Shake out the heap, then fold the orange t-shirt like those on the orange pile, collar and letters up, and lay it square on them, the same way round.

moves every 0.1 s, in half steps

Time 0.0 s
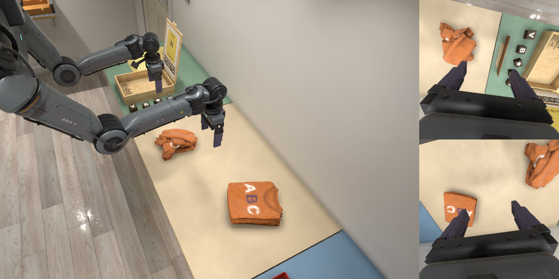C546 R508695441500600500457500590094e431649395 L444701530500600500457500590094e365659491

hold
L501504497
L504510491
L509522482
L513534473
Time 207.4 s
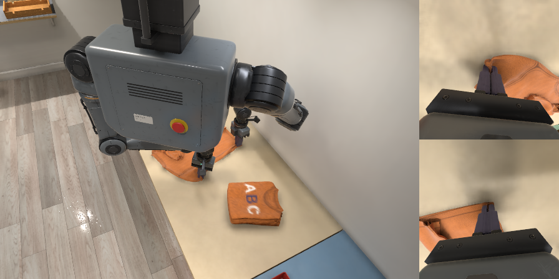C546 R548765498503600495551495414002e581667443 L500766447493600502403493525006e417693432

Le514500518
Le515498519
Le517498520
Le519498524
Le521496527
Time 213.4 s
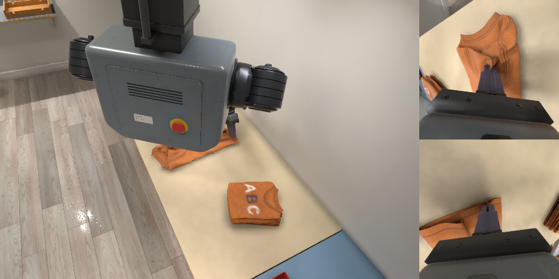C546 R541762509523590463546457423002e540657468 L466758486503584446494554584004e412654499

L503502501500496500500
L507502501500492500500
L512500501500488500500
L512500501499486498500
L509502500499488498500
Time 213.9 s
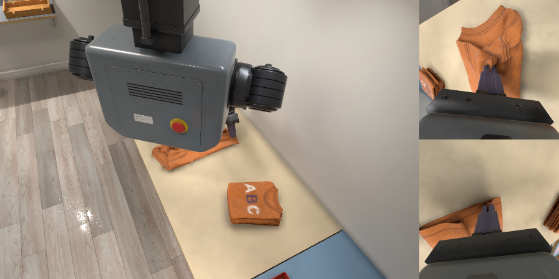C546 R541762509523590463546457422002e540657468 L468758487509584446486555583004e410655498

L507502501500490500500
L505500502
L503500501500498500500
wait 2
R500500500500500500521 L500500500500500500521
hold
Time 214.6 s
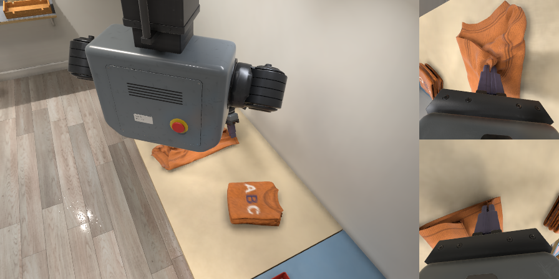C546 R541762509523590463546457422002e540657468 L469759487511584447483554582004e409656498

hold
hold
hold
hold
hold
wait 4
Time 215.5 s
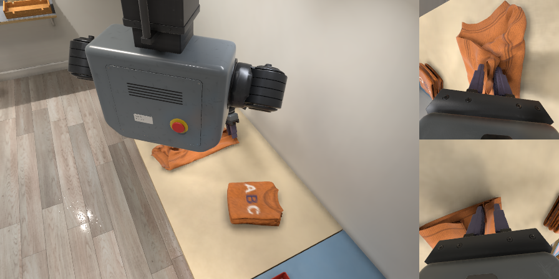C546 R541762509523590463546457423023e540657468 L469759487511584447483554582025e409656498

R497494504e502504499 L498496505
R495488507501500502500e507506496 L495490512
R492478515504500503500e512508494 L491478523
R490468519506500503504e516508492 L492470529500500500503
R490462514509504504500e522512491 L498466526505496502500
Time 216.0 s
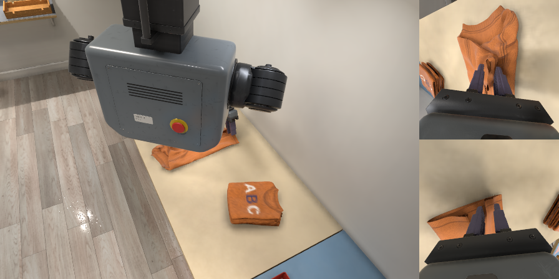C546 R540757512521592466547460421023e543658467 L467754491511584447483554582025e408653499

R491462505512506505510e522516486 L504464516513492502509
R492470497509506504500e518524479 L504470507513492504500
R487476500507506505500e503534471 L505476504512494505500
R482478505510506506500e482556453 L505478504512494505500
R491476500509508504505e459568435 L505478504513492504505
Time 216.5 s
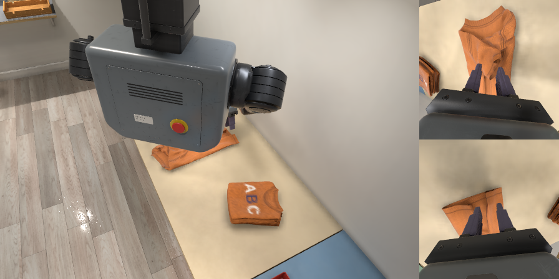C546 R536748514515596475544471415033e545667459 L469746494510590458475544587034e401649501

R496472488508512503500e438562433 L506472503519488506500
R496472484510512502500e435548441 L510470502519488506500
R497486490e463532454 L507482501511494503500
R500496496500502500500e490524467
Re501518472
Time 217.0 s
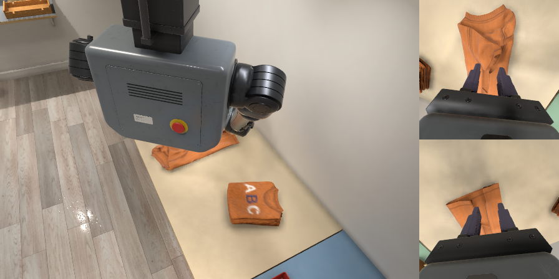C546 R536743511511597479538477411038e534679445 L470741494510595469468532589039e398646501

Re504516473
Re504516473
Re505514475
Re506512477
Re507512478
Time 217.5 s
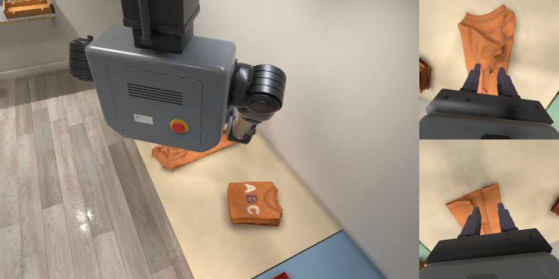C546 R535743511511597479538476411038e535683438 L470741494510595469468532589039e398646501

hold
Re509508482
R500500500
R498498496503502501506e507508478 L502496499503498501506
R489482492509506504500 L508482498511494503500
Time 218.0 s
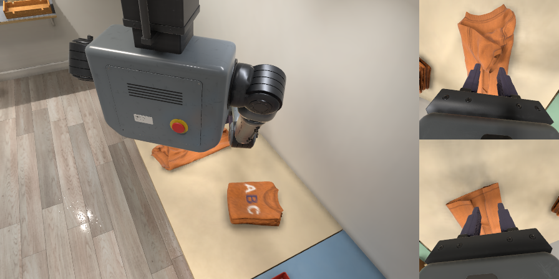C546 R535743511510597480538477410038e537686434 L470741494509595470467531589039e398646501

R482470487513510504510 L513470495519490506510
R480470483513512504500 L514470493522488507500
R484476486512510505511 L514474493519490506500e514482513
R490484489506506503500 L511482492511494503500e515476515
R495492494503502501500 L507490496505496502500e512482510
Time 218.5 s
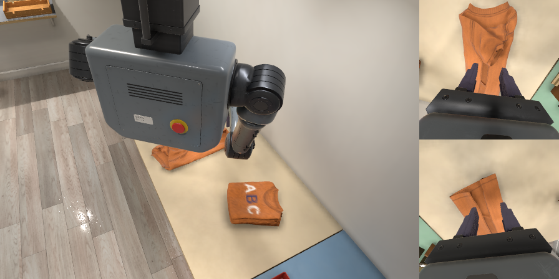C546 R531736507505599490531489405049e533689424 L474734493507599486458515589049e400642504

hold
hold
hold
hold
B500501499
B501505493
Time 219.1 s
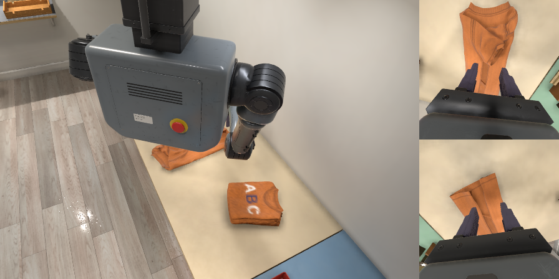C546 R531735507505599490530489405049e533689424 L474733493506599487458514589049e400641504

B501512482
B502521470
R497500499 B502528460
B503535450
B504541442
